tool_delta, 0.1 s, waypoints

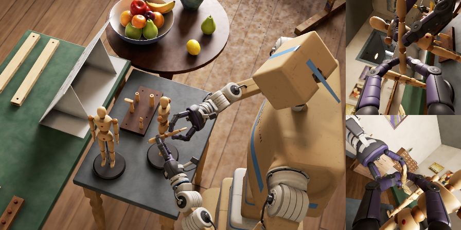R 47 1443 926, -69 -20 -70, -40 -70 59, 9, tips 0 -13 146, 0 13 146. L 1 1459 906, -40 -7 92, 30 93 21, 10, tips 0 12 145, 0 -14 146. Base. Camera 2464, 2 82 57, 100 -3 0

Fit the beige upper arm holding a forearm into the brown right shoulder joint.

R499500500499501501491t500503499i500495498 L500500500500500500490t500476487i500535479 B500500500
